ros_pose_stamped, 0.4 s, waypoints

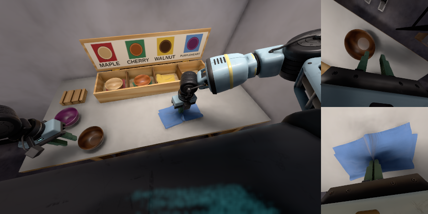R 443 -191 40, -1 0 -100, 9 -100 0, 2. L 361 336 98, 4 -16 -99, -29 94 -17, 32. Base. Head -12 55. Camera 147 -14 549, 56 -11 -82, -20 -98 0
right_pose: {position: {x: 0.4428, y: -0.1913, z: 0.0404}, orientation: {x: 0.999, y: 0.045, z: -0.003, w: 0.000}}
right_gripper: {position: 0.0022}
left_pose: {position: {x: 0.3610, y: 0.3364, z: 0.0978}, orientation: {x: -0.146, y: 0.986, z: -0.084, w: 0.009}}
left_gripper: {position: 0.0318}
base: {forward: 0.0000, left: 0.0000, turn_left: 0.000}
head: {pan: -0.201, tilt: 0.967}

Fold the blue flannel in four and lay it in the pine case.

right_pose: {position: {x: 0.4430, y: -0.1923, z: 0.0665}, orientation: {x: 0.999, y: 0.045, z: -0.004, w: 0.001}}
right_gripper: {position: 0.0026}
left_pose: {position: {x: 0.3612, y: 0.3363, z: 0.0978}, orientation: {x: -0.146, y: 0.986, z: -0.084, w: 0.008}}
base: {forward: 0.0001, left: 0.0000, turn_left: 0.000}
